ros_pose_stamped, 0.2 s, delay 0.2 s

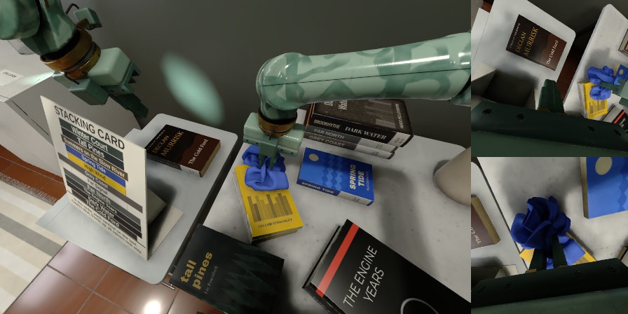R 508 -22 821, 1 0 -100, -22 -98 0, 11. L 506 249 944, 30 -20 -93, -4 -98 20, 0. Base. Head 9 52. Camera 223 11 1192, 61 9 -78, 15 -99 0
right_pose: {position: {x: 0.5077, y: -0.0221, z: 0.8212}, orientation: {x: 0.994, y: -0.111, z: 0.005, w: 0.001}}
right_gripper: {position: 0.0109}
left_pose: {position: {x: 0.5055, y: 0.2490, z: 0.9444}, orientation: {x: 0.983, y: -0.007, z: 0.151, w: 0.102}}
left_gripper: {position: 0.0000}
base: {forward: 0.0000, left: 0.0000, turn_left: 0.000}
head: {pan: 0.150, tilt: 0.900}

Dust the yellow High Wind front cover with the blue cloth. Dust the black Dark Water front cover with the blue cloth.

right_pose: {position: {x: 0.4584, y: -0.0390, z: 0.8198}, orientation: {x: 0.994, y: -0.110, z: 0.004, w: 0.001}}
right_gripper: {position: 0.0062}
left_pose: {position: {x: 0.5058, y: 0.2490, z: 0.9442}, orientation: {x: 0.983, y: -0.007, z: 0.151, w: 0.102}}
